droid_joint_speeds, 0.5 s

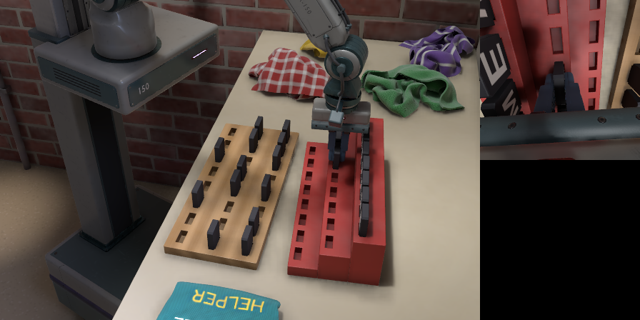R joints 4 51 12 94 -16 36 -99, 608 41 91, 0 0 -100, -91 -42 0, 11. Torso joints 575. Base. Camera 1021 -840 821, -48 63 -61, 81 59 -3

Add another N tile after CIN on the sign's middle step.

[0.00, -0.01, 0.00, 0.01, 0.00, 0.01, 0.00, 0.73, 0.000, 0.000, 0.000, 0.000]
